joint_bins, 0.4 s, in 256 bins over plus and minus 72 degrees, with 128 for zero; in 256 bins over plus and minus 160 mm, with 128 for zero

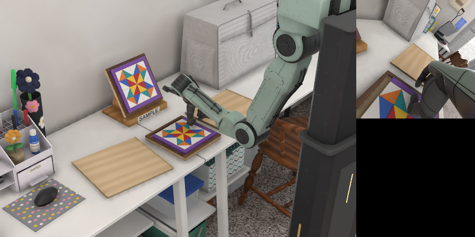R joints -5 14 90 -37 -99 80, 595 -73 40, 1 0 -100, 15 -99 0, 11, tips 22 34 128, 24 75 131, 8 52 78, -14 50 69. Torso joints 624. Base. Camera -896 1241 1283, 66 -54 -53, -63 -78 1

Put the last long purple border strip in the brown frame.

139 117 146 136 144 92 19 128 129 128 128 128 128 128 129 133 128 127 132 128 128 128 128
